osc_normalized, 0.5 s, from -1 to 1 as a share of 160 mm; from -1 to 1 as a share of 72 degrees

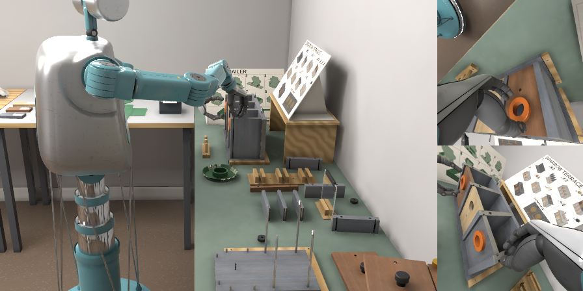R 604 79 212, 0 0 -100, 96 29 0, 14, tips 15 33 124, 24 61 125, 6 61 125. L 648 385 149, 95 -31 0, 15 47 87, 61, tips 15 -9 124, 24 -85 125, 6 -85 125. Base. Camera -106 -1635 788, 32 88 -36, 94 -34 2

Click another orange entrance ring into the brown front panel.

[0.001, 0.001, -0.062, 0.000, 0.000, 0.000, 0.71, 0.000, 0.000, 0.000, 0.000, 0.000, 0.000, 0.000, 0.000, 0.000, 0.000, 0.000, 0.000, 0.000, 0.000, 0.007, 0.27, 0.004, -0.061, -0.002, 0.000, 0.059, -0.003, 0.000, 0.061, -0.003, 0.000, 0.000, 0.000]
